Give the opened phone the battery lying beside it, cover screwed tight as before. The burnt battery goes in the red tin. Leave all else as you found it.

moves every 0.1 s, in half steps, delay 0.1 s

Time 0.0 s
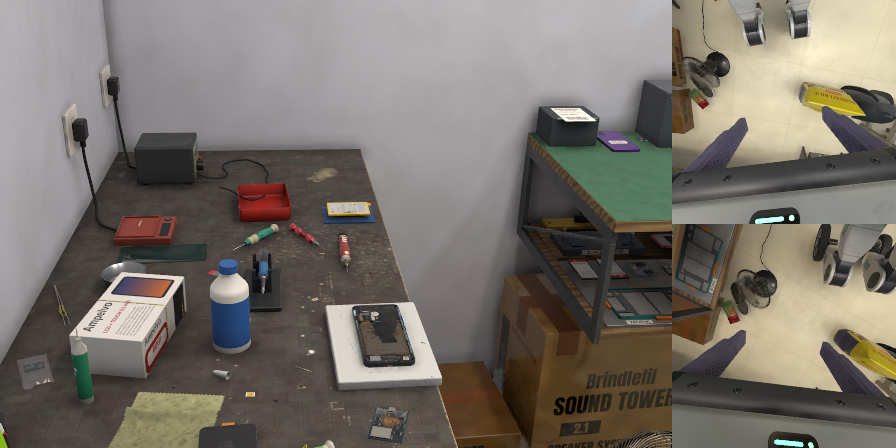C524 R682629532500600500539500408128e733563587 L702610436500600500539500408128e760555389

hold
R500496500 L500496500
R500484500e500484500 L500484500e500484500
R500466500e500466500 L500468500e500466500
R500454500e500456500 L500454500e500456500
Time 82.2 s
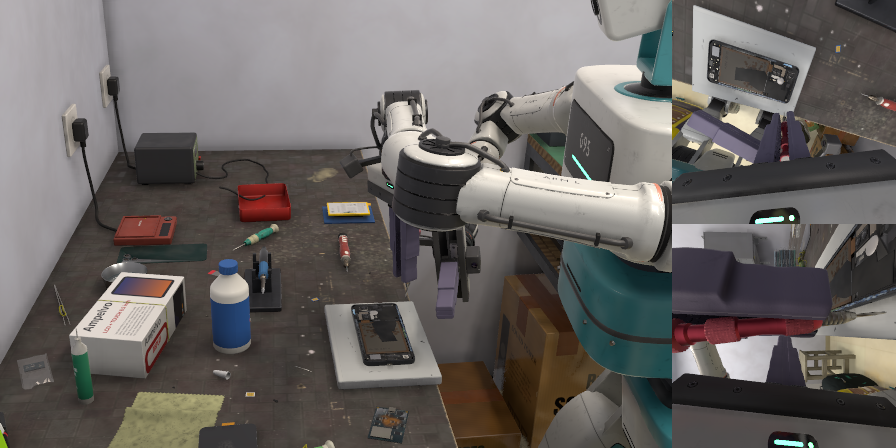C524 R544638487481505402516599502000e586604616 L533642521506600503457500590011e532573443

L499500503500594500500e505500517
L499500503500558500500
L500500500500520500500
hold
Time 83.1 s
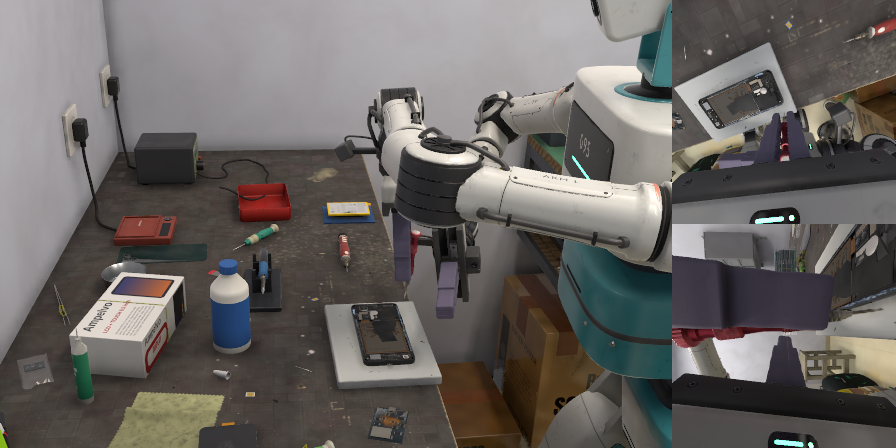C524 R544638487481505402516599502000e586604616 L532641521507600499520500598011e533574447

L448500482500560500500
L442502478500560500500
L444506479500562500500e499500498
L456508483498562501500e501500502
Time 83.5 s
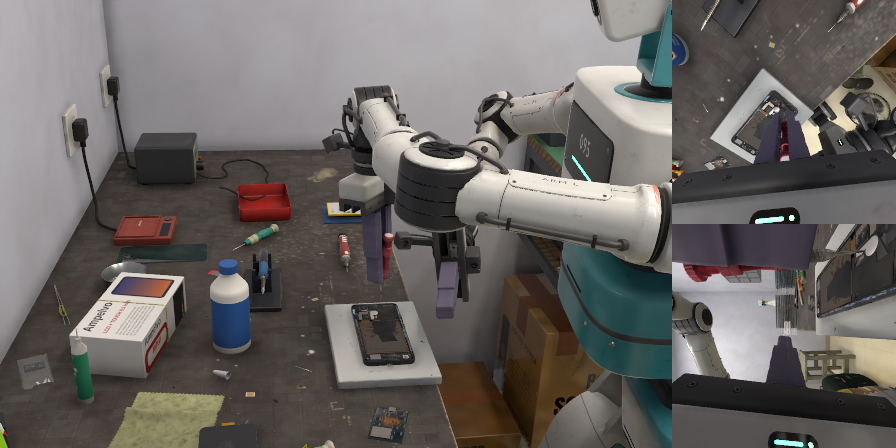C524 R544638487481505402516599502000e586604616 L521641517506600496562500578011e532575447

L470510490498558501500e502500506
L485508495500536500500
hold
hold
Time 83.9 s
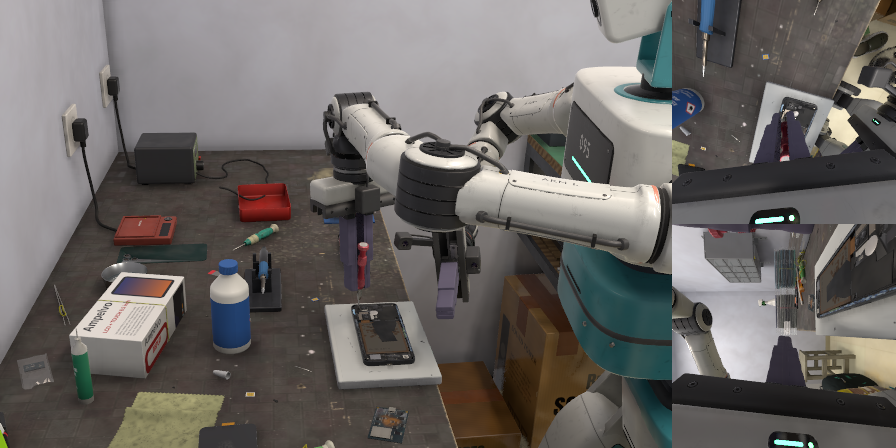C524 R544638487481505402516599502000e586605616 L514643515504600493587500549011e533575447

hold
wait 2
L500506500
L500512500
L500514500
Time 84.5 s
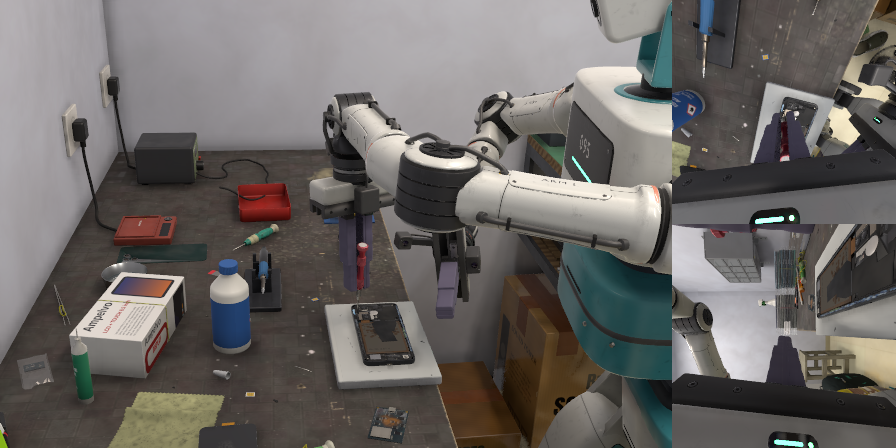C524 R544638487481505402516599502000e586605616 L514643514504600493587500548011e533575447

L500510500
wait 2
L500500500
L500496500
L500494500
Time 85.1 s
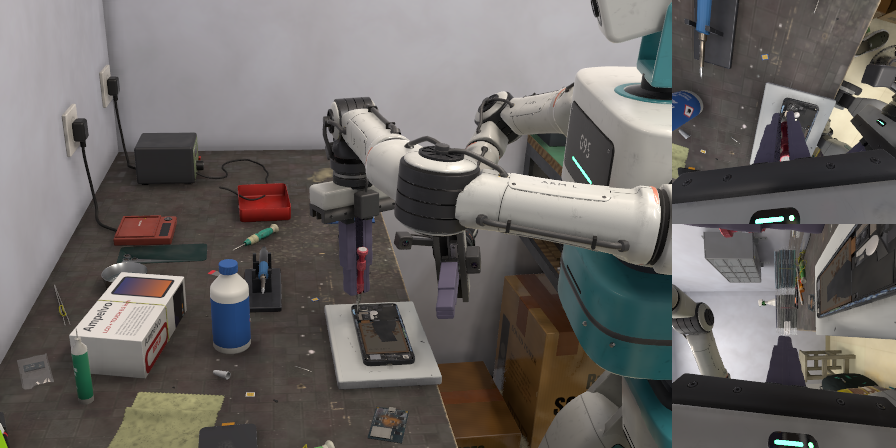C524 R544638487481505402516599502000e586605616 L514644514504600493587500548011e532576447

hold
L498500501
L498504501
L500508500
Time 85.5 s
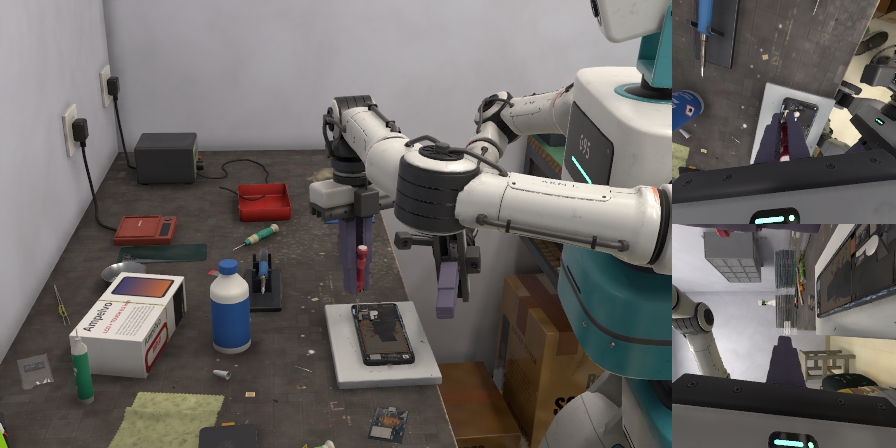C524 R544638487481505402516599502000e586605616 L514644515504600493587500548011e532576447

L500508500
L500508500
hold
hold
hold
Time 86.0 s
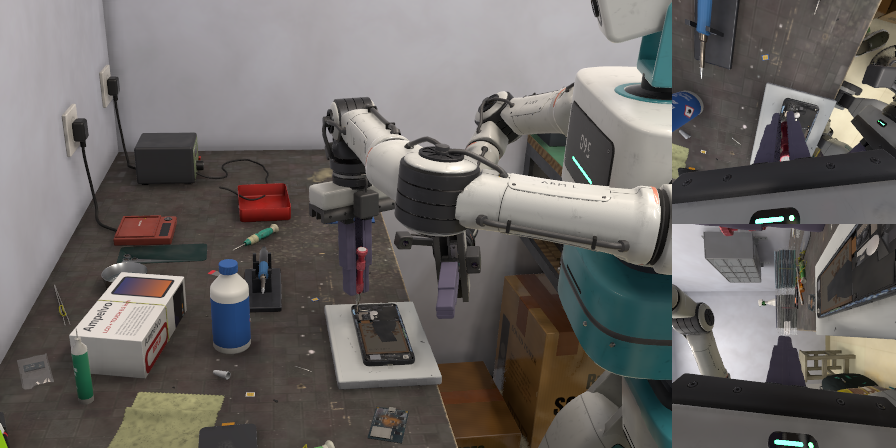C524 R544638487481505402516599502000e586605616 L514645515504600493587500548011e533576447

hold
L500506500500492500500
L499506498500452500500
L499508496500410500500e496504491
L499508496500390500500e496502480
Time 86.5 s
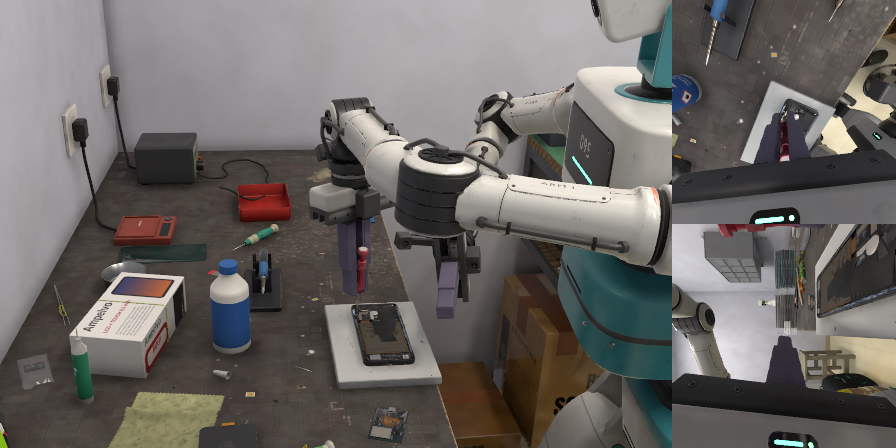C524 R544638487481505402516599502000e586605616 L514645514505600494573500569011e532577447

L499508496500386500500e494504481
L500508496500384500500e494504474
L500508496500384500500e494498474
L500508496500386500500
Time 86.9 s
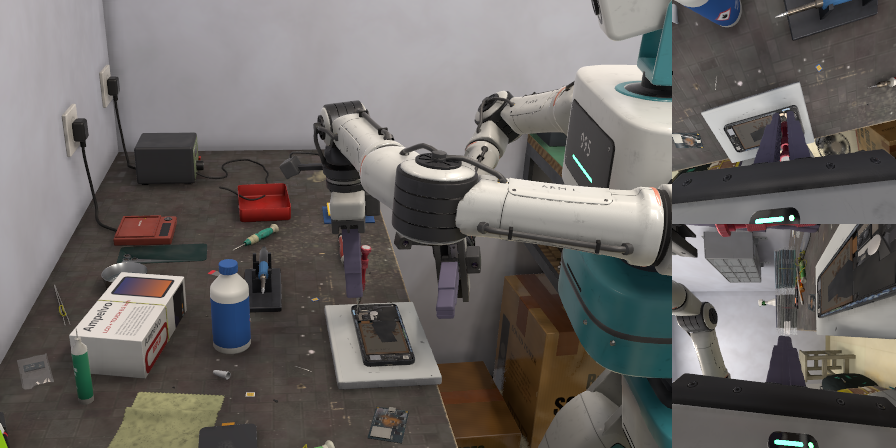C524 R544638487481505402516599502000e586604616 L513645514508600501494500600011e531577442

L503506497500386500500
L503508497500384500500
L503508497499384498500e498492479
L504508499499386498500e499486487
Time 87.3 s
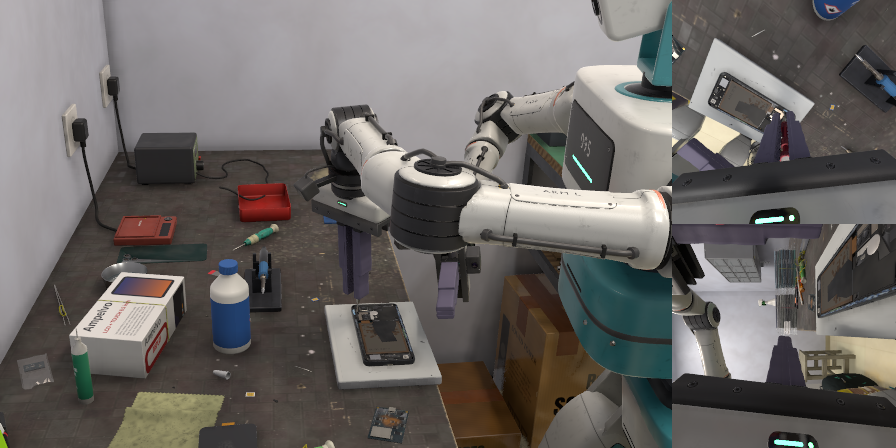C524 R544638487481505402516599502000e586604616 L514645513504600507419499559011e530576436

L504508499499386498500e499492492
L504508500499386498500e500492496
L504508500500386500500e501492502
L504508500500386500500e501492508
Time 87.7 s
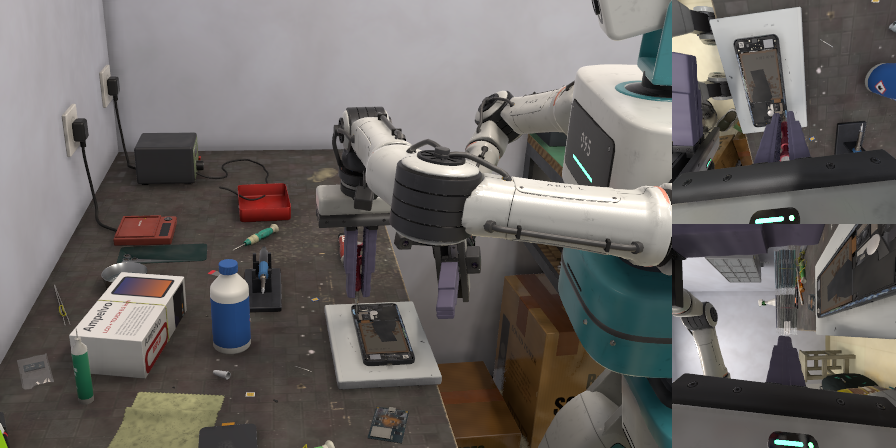C524 R544638487481505402516599502000e586604616 L515644513498600508403500476011e530573434

L505508502499384498500e503486514
L503508503499384498500
L503508503500386500500
L501508504502386499500
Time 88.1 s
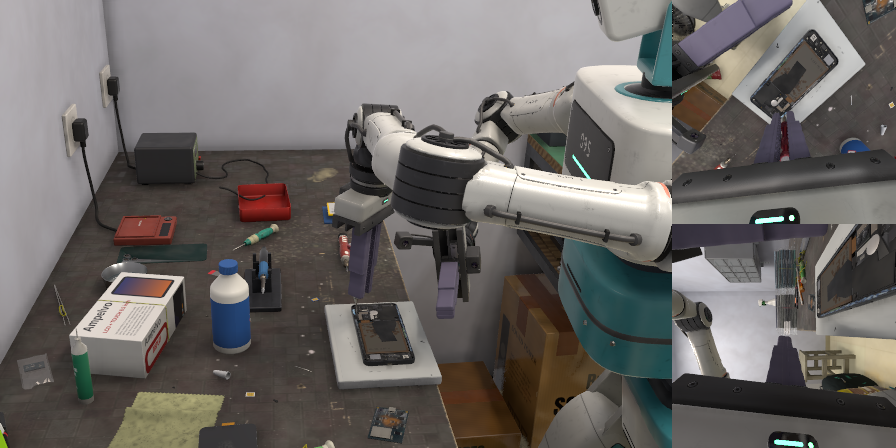C524 R544638487481505402516599502000e586604616 L515644513492600503456499410011e531570437

L500508504502386499500e505494528
L500508504500386500500e507492527
L499508503500386500500e506496526
L497508503502386499500e505500524
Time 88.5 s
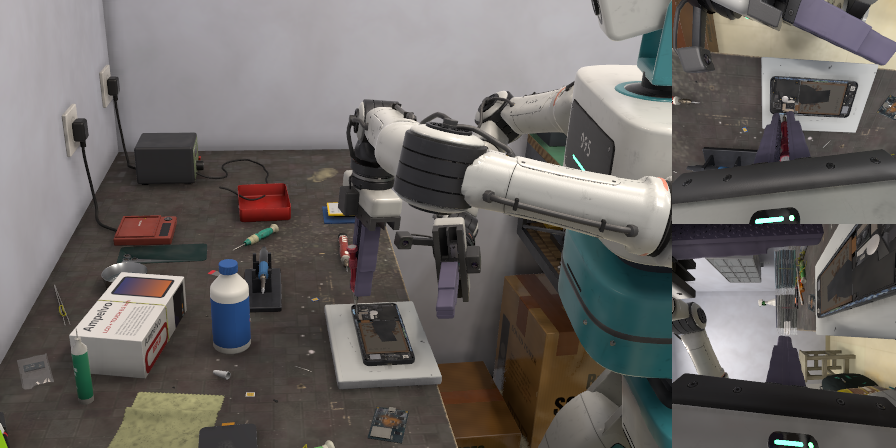C524 R544638487481505402516599502000e586604616 L515644514492600496540500409011e532568443

L496508501502384499500e505500517
L496508501501384502500e504502516
L497508499501394502500e502502510
L497508499500434500500
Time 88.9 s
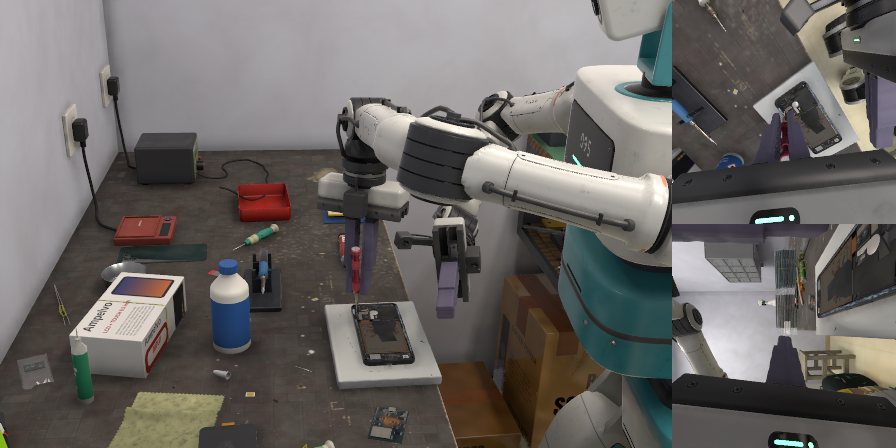C524 R544638487481505402516599502000e586604616 L515644515498600492596500472011e533567447

hold
L500508500500496500500
hold
hold
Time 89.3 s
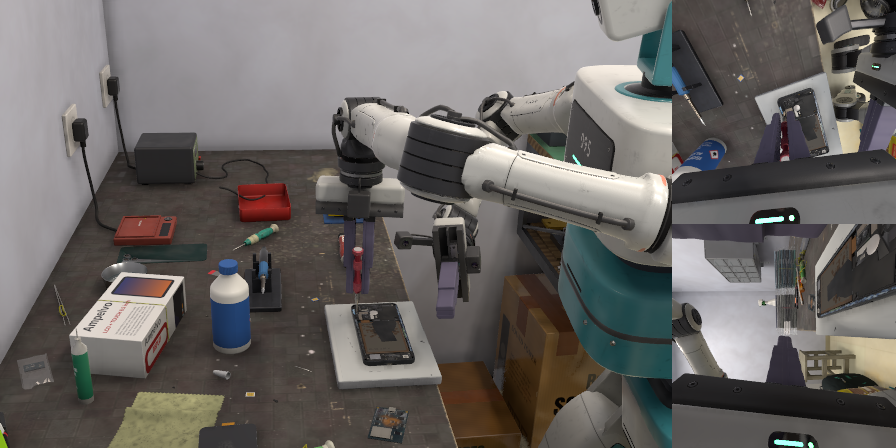C524 R544638487481505402516599502000e586604616 L515644515499600492600500491011e534567448

L499502498
L499496498500508500500
L502494499500548500500
L504496499500592500500
L504500499500610500500e496498484
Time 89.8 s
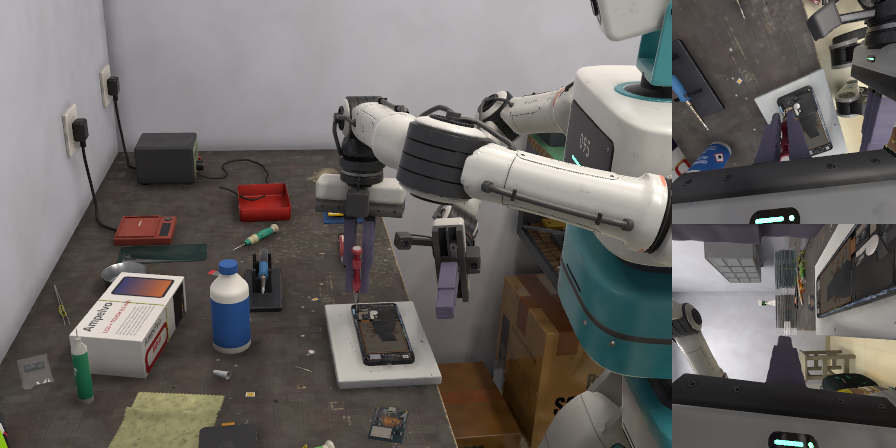C524 R544638487481505402516599502000e586604616 L515644515498600493597500475011e533567447

L502500499499612498500
L501498497499612498500
L501500497500612500500e494504474
L501502497500614500500
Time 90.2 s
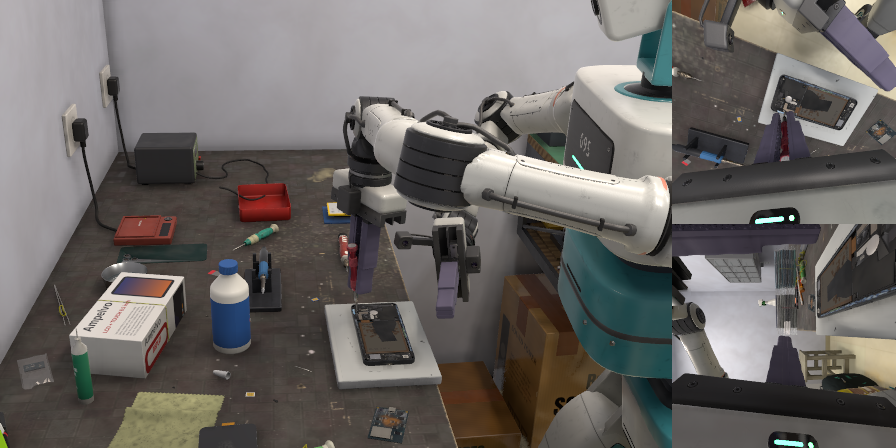C524 R544638487481505402516599502000e586604616 L515644514493600497544500410011e532568443

L500500496500614500500
L500500496499612498500e496506474
L499500496500612500500
L499500498500614500500
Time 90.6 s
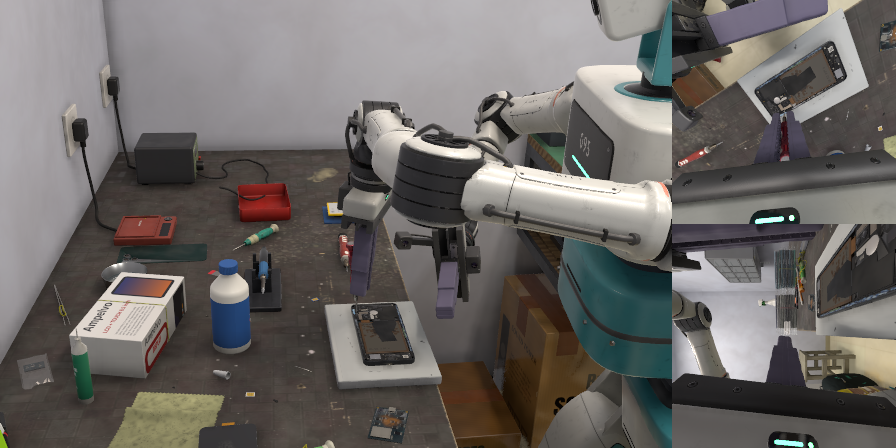C524 R544638487481505402516599502000e586604616 L515644513493600504460501408011e531570437

L497500499498614501500e498510490
L495500498498614501500
L497500499500614500500
L497500499500614500500e499514503
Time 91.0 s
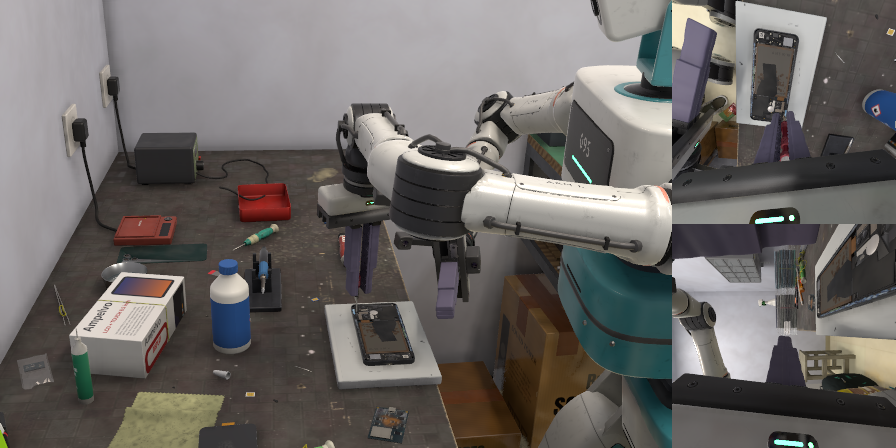C524 R544638487481505402516599502000e586604616 L515644513498600507404500472011e530572435

L496500500500612500500
L499500503500612500500e502506514
L499502503500614500500
L496500501501614502500
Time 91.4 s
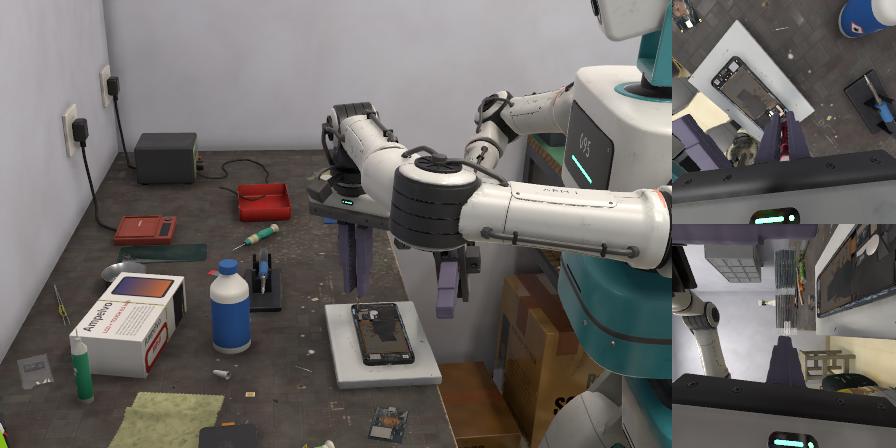C524 R544638487481505402516599502000e586604616 L514644513505600506417500555011e530575436

L497500503500614500500e504506526
L499500503500614500500
L500500504500614500500e506496526
L500500504500614500500
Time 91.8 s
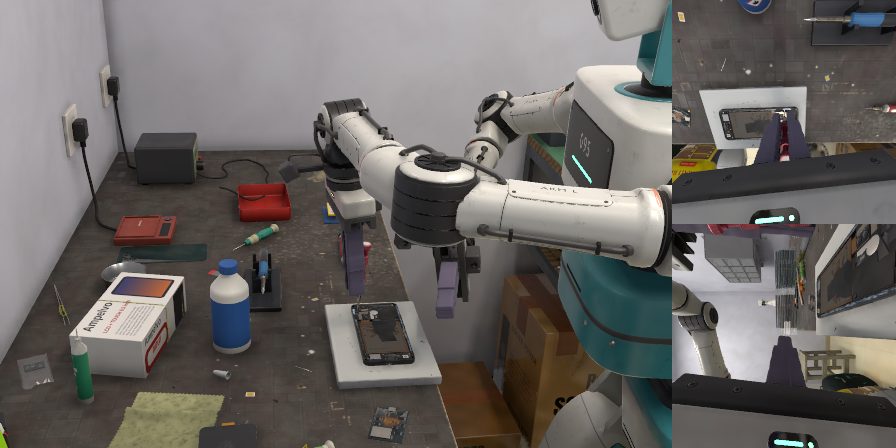C524 R544638487481505402516599502000e586604616 L514644514508600500490500599011e531577442

L501498504500614500500
L503500503500614500500e504498511
L501500502500606500500
L501502502500564500500
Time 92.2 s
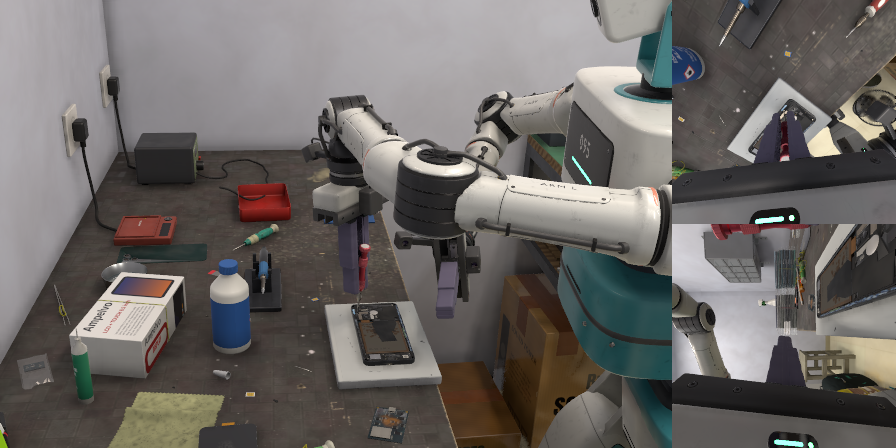C524 R544638487481505402516599502000e586604616 L514644514505600494570501571011e532576446

L500506500502522499500
L500508500
L500508500
L501508502
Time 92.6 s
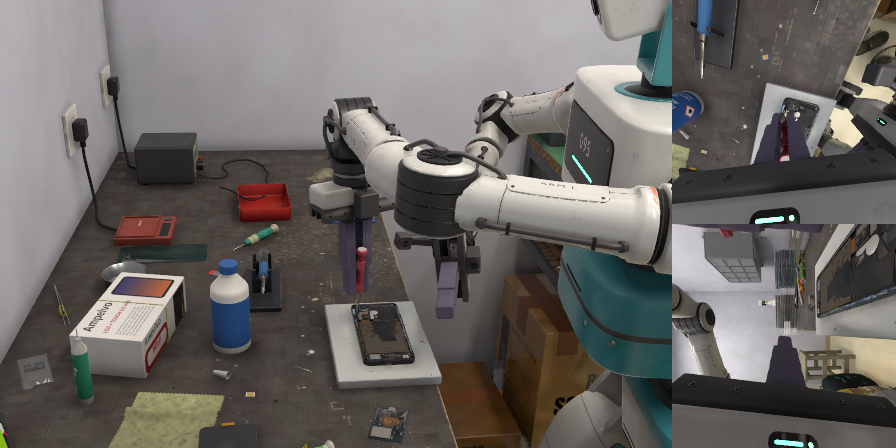C524 R544638487481505402516599502000e586604616 L514644514503600494588500548011e532577447

hold
hold
L500502500
L500496500
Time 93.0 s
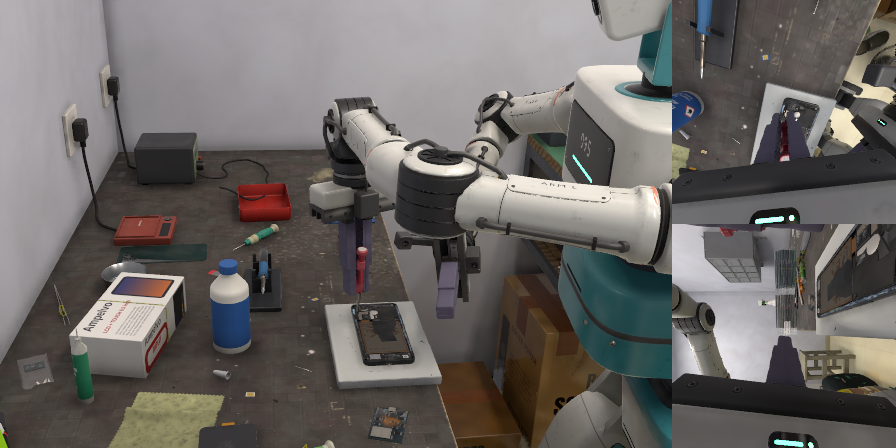C524 R544638487481505402516599502000e586604616 L514644514503600493588500548011e532577447

L501496502
L501496502
L501500502
L500504500
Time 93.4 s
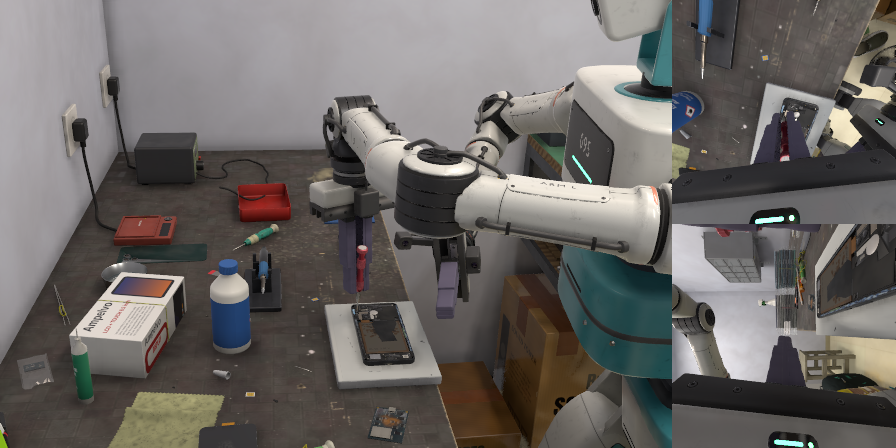C524 R544638487481505402516599502000e586604616 L514644515504600494588500548011e532577447

L500508500
L500508500
L500508500
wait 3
L500502500
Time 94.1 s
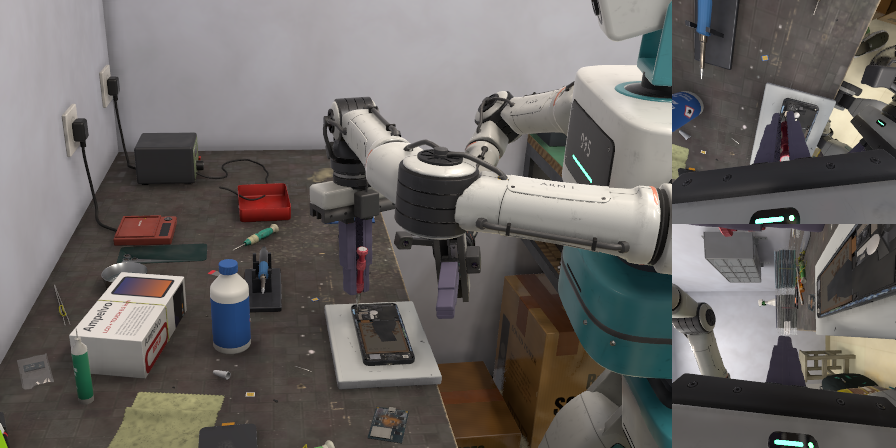C524 R544638487481505402516599502000e586604616 L514644515503600494588500548011e532577447

L500496500
hold
L499496498
L499500498
L500504500
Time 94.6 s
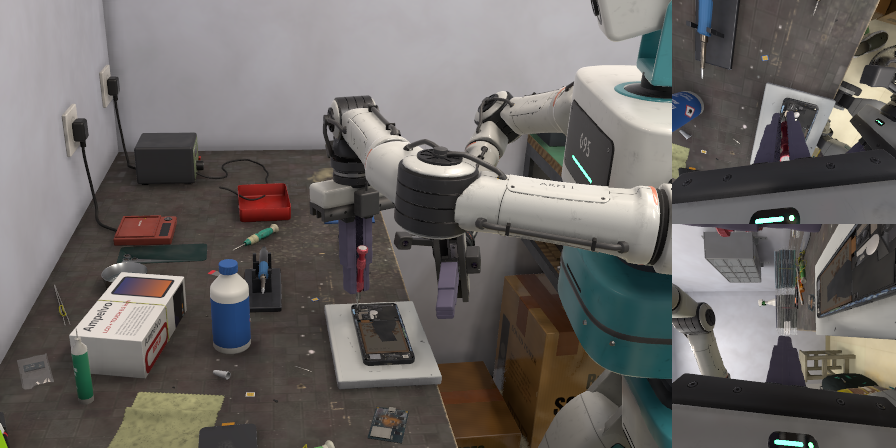C524 R544638487481505402516599502000e586604616 L514644515504600494588500548011e532577447

L500508500
L500508500
L500508500
hold
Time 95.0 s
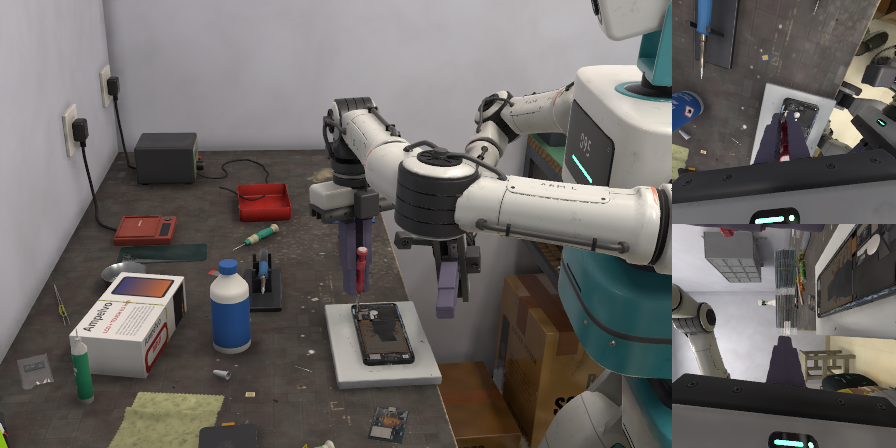C524 R544638487481505402516599502000e586604616 L514644515503600494588500548011e532577447

hold
L500508500500452500500e499496498
L497508499500404500500
L497508497500388500500
L499508496500384500500
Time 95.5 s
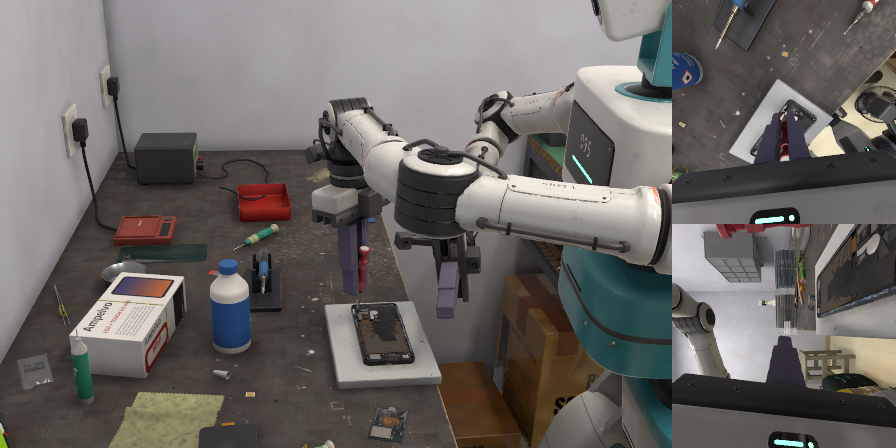C524 R544638487481505402516599502000e586604616 L514644514506600496557500582011e532577446

L499508496500384500500e495498476
L500508496500386500500
L500508496500386500500
L502508495500384500500
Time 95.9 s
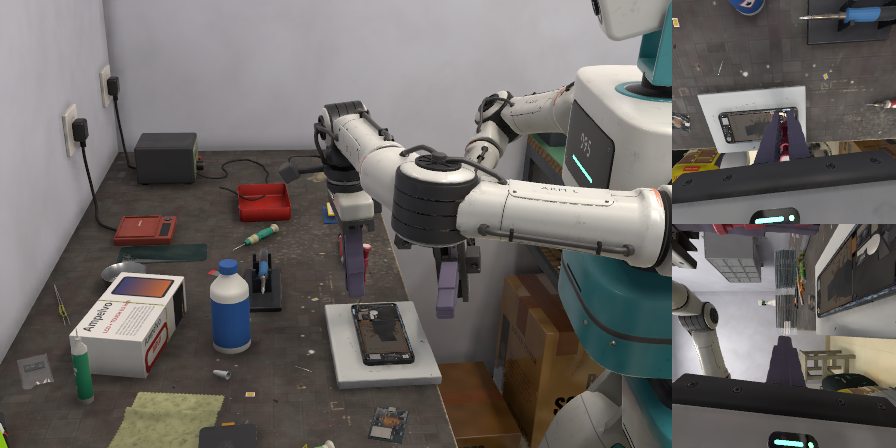C524 R544638487481505402516599502000e586604616 L514644514507600503473499596011e531577441

L503508497499384498500e496494480
L503508497499386498500
L504508499497386499500
L504508499497386499500
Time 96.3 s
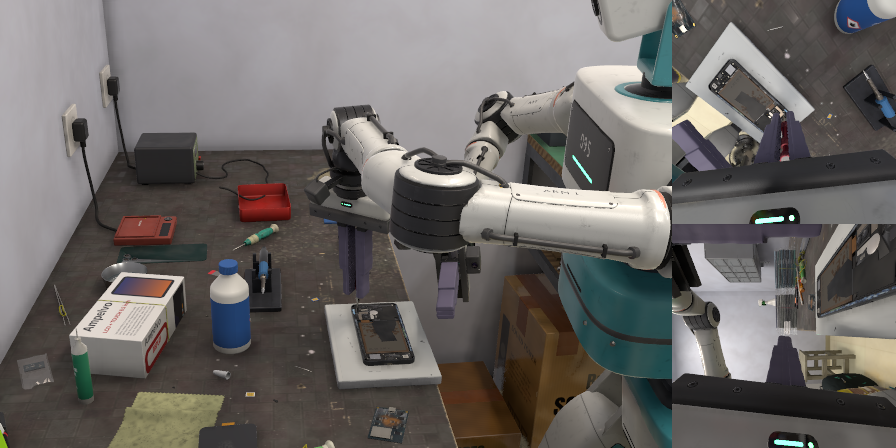C524 R544638487481505402516599502000e586604616 L514644513503600508409499541011e530576435

L504508499500386500500e500490494
L504508500500384500500e501486497
L504508500499384498500e502486510
L504508500499386498500e503488512
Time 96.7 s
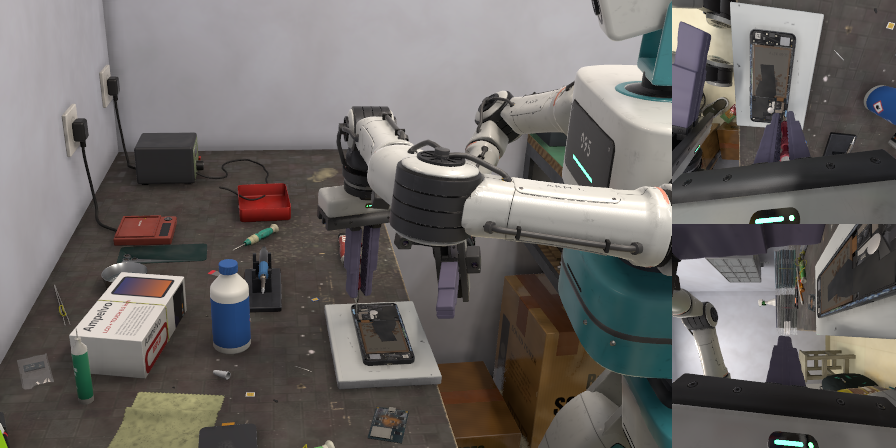C524 R544638487481505402516599502000e586604616 L515644513496600507410500456011e530573434

L503508503500386500500e503492518
L503508503500386500500e504494520
L501508504501384497500e504494526
L501508504501384497500
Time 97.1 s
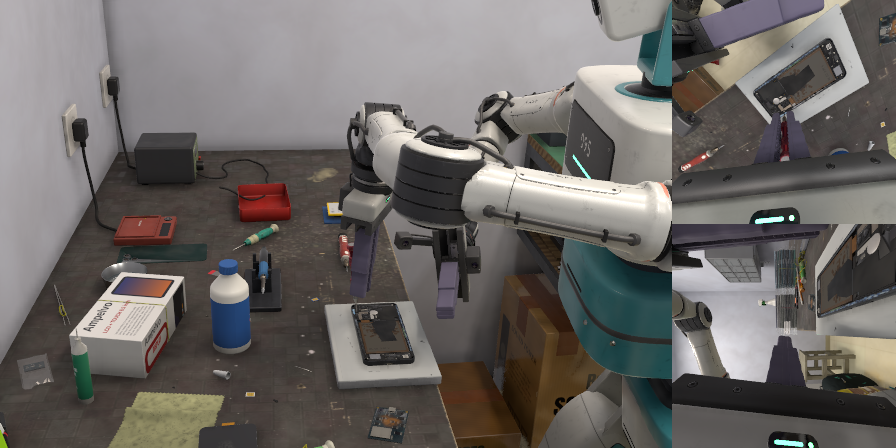C524 R544638487481505402516599502000e586604616 L515644514492600502476500403011e531570438

L501508504500386500500
L499508503500386500500
L499508503502386499500e505500522
L499508503502386499500e506494519
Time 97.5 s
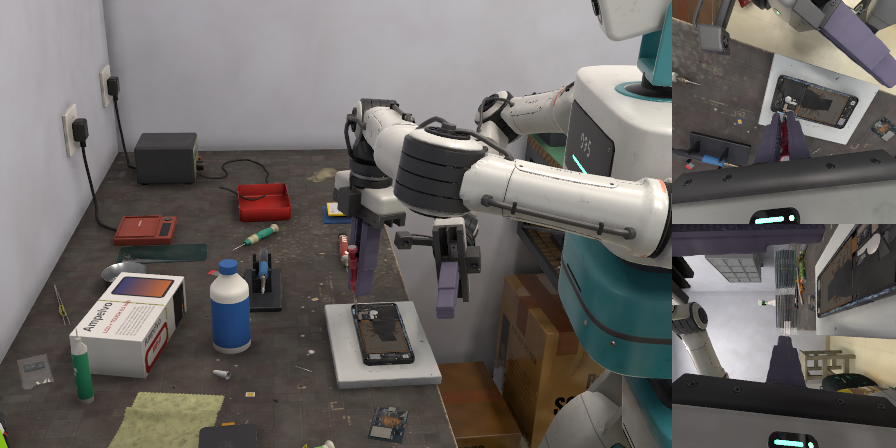C524 R544638487481505402516599502000e586604616 L515644515494600495559500420011e532570444

L498508501500384500500
L497508499500392500500
L497508499500434500500
hold
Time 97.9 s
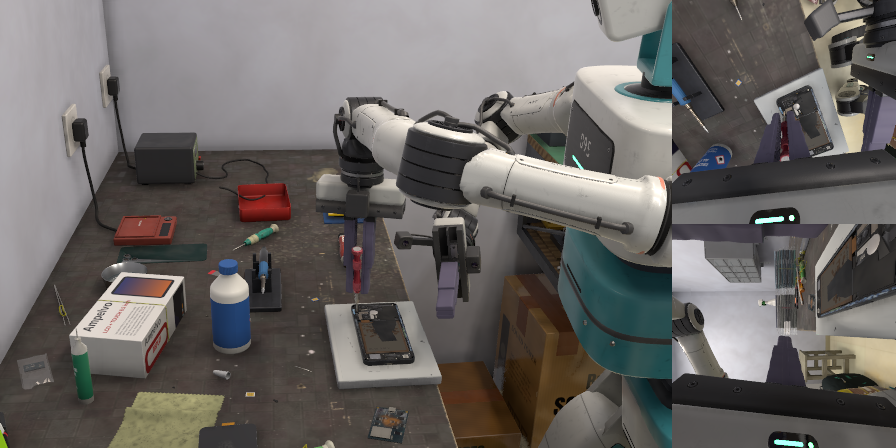C524 R544638487481505402516599502000e586604616 L515644515499600492599500487011e533569448

L500508500500496500500
hold
hold
L500500500
L500496500500508500500
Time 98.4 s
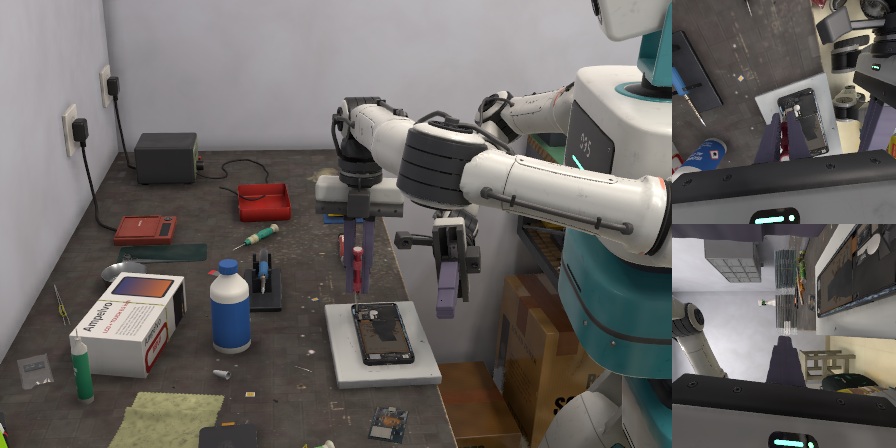C524 R544638487481505402516599502000e586604616 L515644515499600492600500491011e533569448

L501494497500548500500
L503496497500590500500e497494488
L504500499500610500500
L502500499500614500500
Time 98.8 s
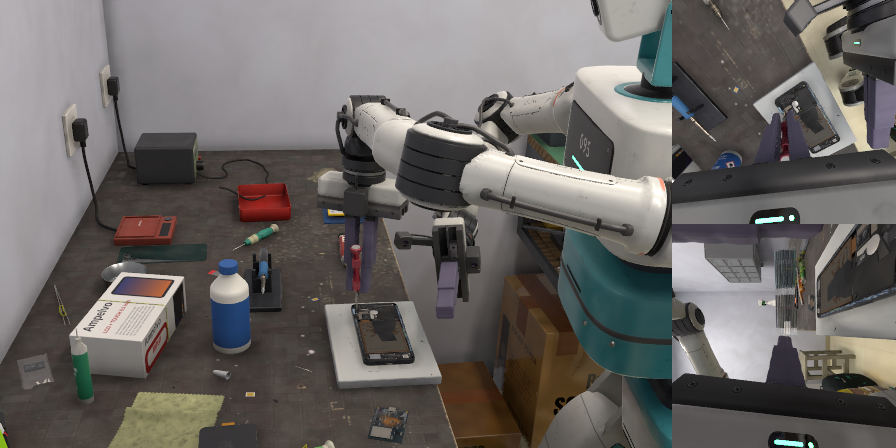C524 R544638487481505402516599502000e586604616 L515644515497600493590500456011e533569446

L501500497500612500500e494500481
L501500497499612498500
L501500497499612498500
L501500497500614500500e495506476
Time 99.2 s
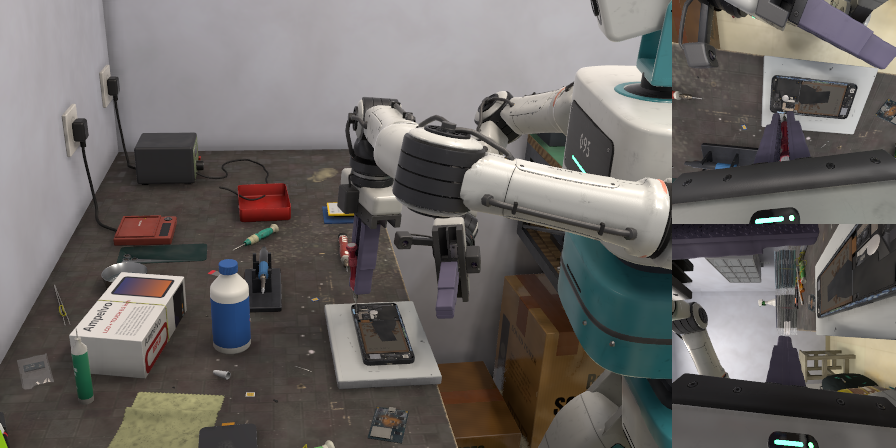C524 R544638487481505402516599502000e586604616 L515644514492600498524500403011e532569441

L499500496500614500500
L499500496500612500500
L499500498500612500500e496512484
L497500499500614500500
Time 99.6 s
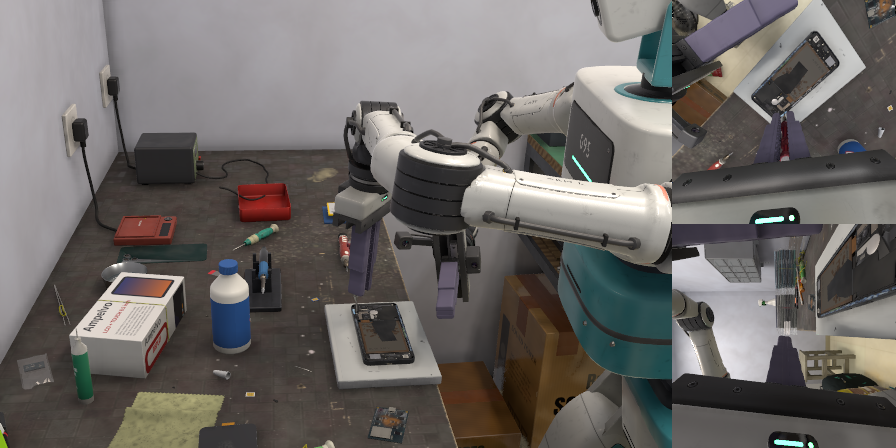C524 R544638487481505402516599502000e586604616 L515644513494600505441500419011e531572436

L497500499500614500500e498512494
L497502499500614500500
L497500499500614500500e500510504
L498500501498614501500
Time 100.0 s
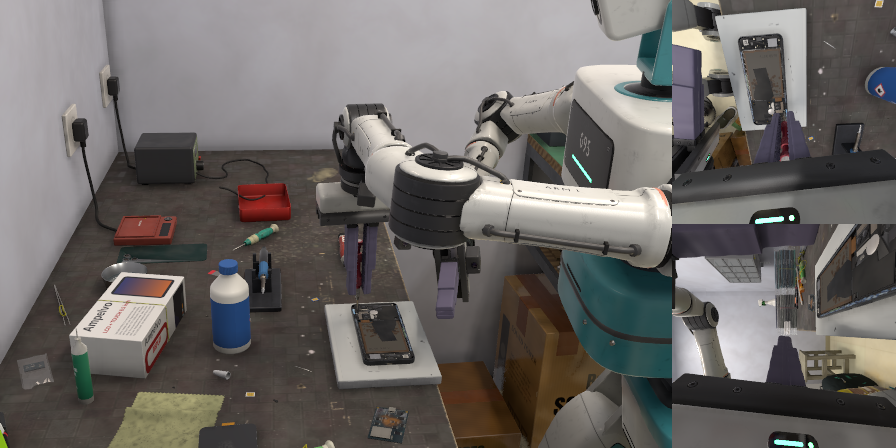C524 R544638487481505402516599502000e586604616 L515644513500600508400500494011e530575434

L497500503501614502500
L496500501501614502500e502502516
L496500501500612500500
L499500503500612500500
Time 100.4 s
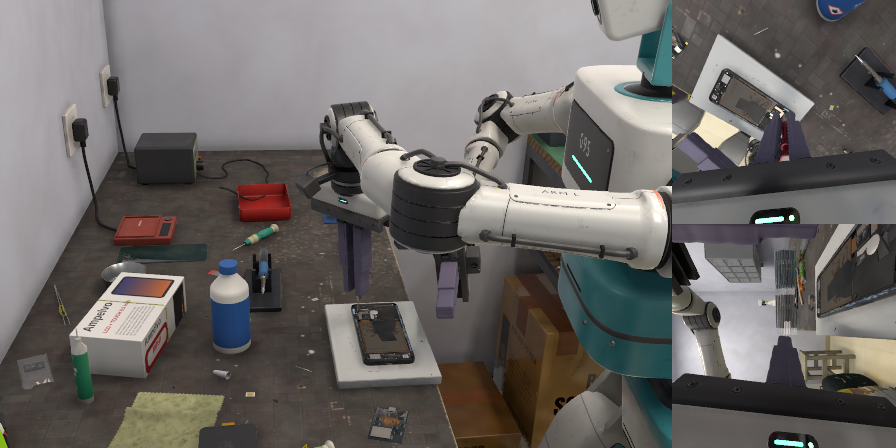C524 R544638487481505402516599502000e586605616 L514644513506600506431500573011e530576437

L500500504500614500500e505502524
L500500504500614500500
L501500502500614500500
L501500502500614500500e505498522
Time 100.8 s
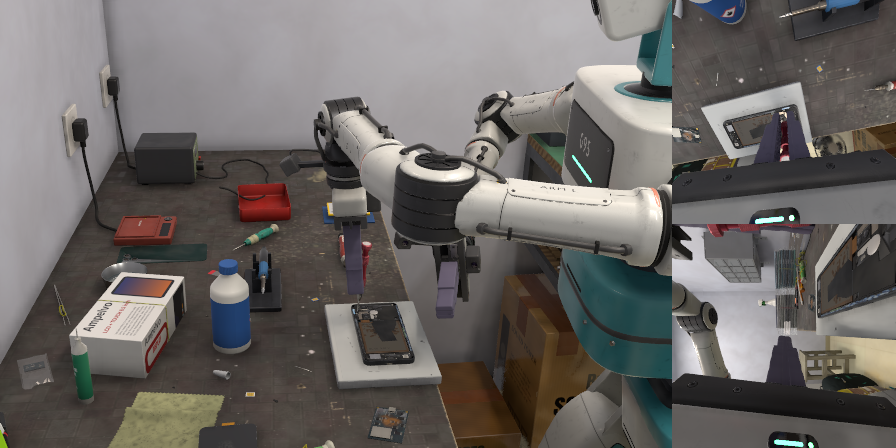C524 R544638487481505402516599502000e586604616 L514643514508600499511500599011e532577444

L501500504500614500500
L501500504500606500500
L501502502500566500500
L500504500
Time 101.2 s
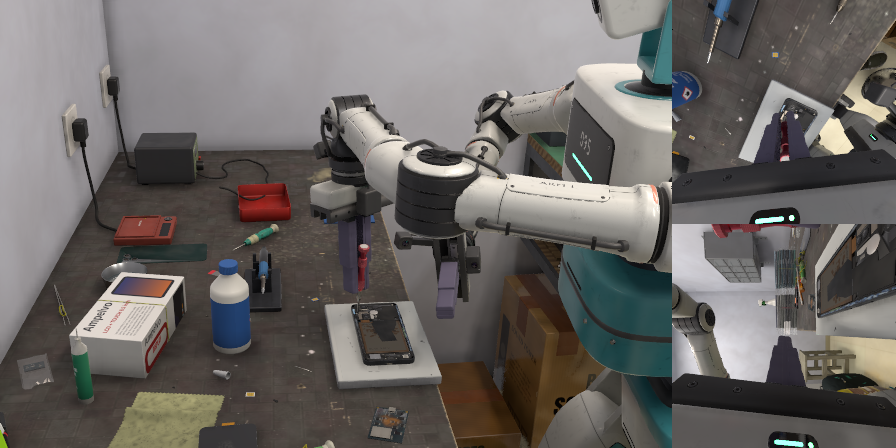C524 R544638487481505402516599502000e586604616 L514644515504600493582500557011e533577448

L500508500
L499510498502500499500
Le499498496
hold
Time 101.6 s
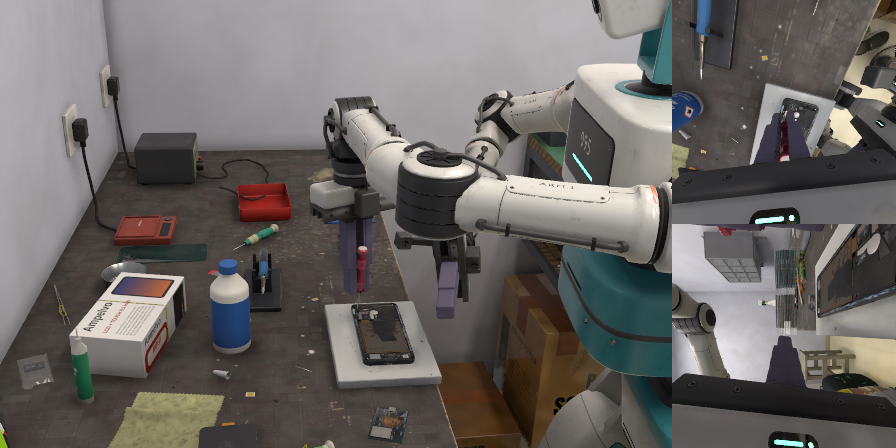C524 R544638487481505402516599502000e586604616 L514644515504600493588500548011e532578447

L500508500
hold
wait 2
L500502500
L500496500
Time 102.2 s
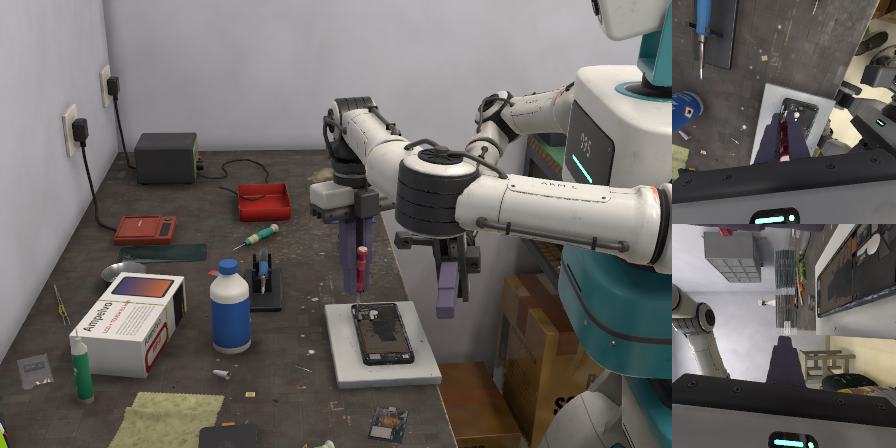C524 R544638487481505402516599502000e586604616 L514644515504600493588500548011e532577447

L500496500
L500496500
L500500500
L500504500
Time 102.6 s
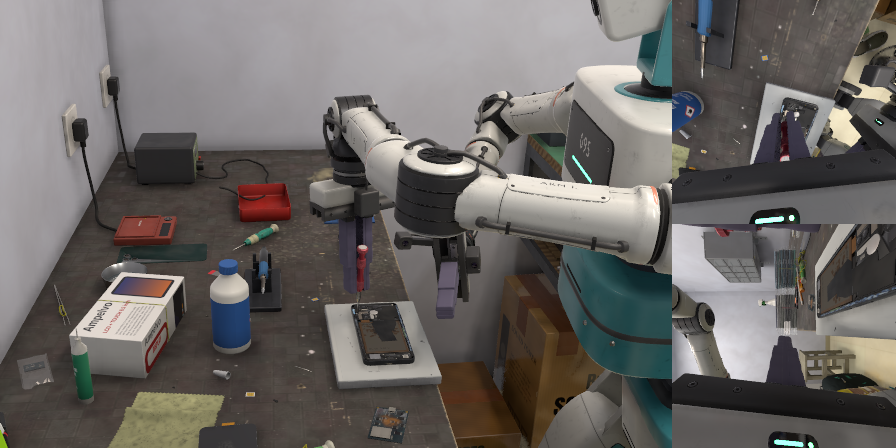C524 R544638487481505402516599502000e586604616 L514644515504600493588500548011e532577447

L499508498
L500508500
L500508500
hold
hold
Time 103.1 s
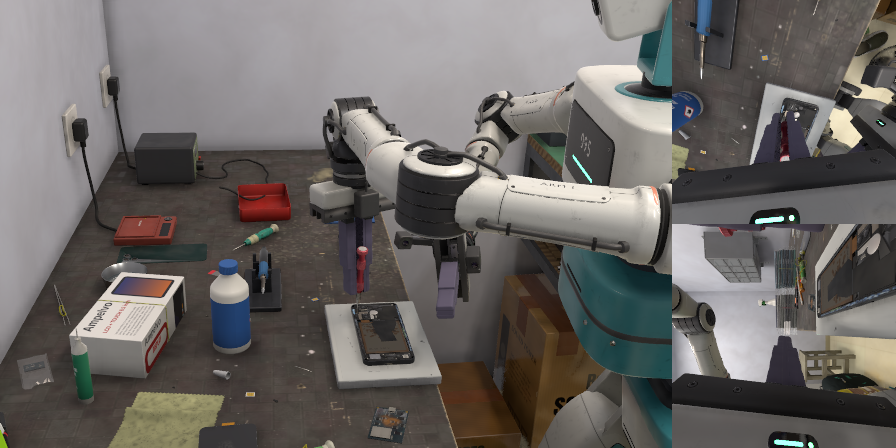C524 R544638487481505402516599502000e586604616 L514644515504600493588500548011e532577447

L500502500
L500496500
hold
L500500500
L500506500
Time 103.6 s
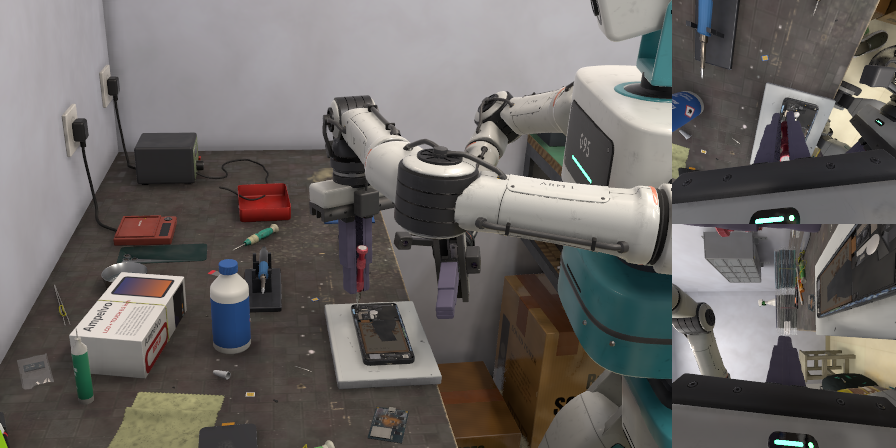C524 R544638487481505402516599502000e586604616 L514644515504600494588500548011e532577447

L500510500
hold
hold
L499508498500452500500
L497508497500404500500e497500493
